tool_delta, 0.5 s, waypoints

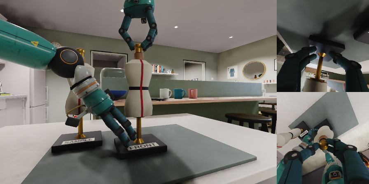R 0 -135 349, -1 100 -1, 98 1 -22, 17, tips 0 -17 145, 12 16 146, -12 17 146. L -39 123 330, 55 82 19, -50 13 85, 31, tips 0 24 145, 12 -24 147, -12 -24 147. Base. Head -19 0. Camera 170, 0 0 100, 100 0 0

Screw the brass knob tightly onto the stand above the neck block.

R500501501500500635486t500513495i500491498m500489496 L503501503500501500508t500508502i500501500m500500500 B500500500
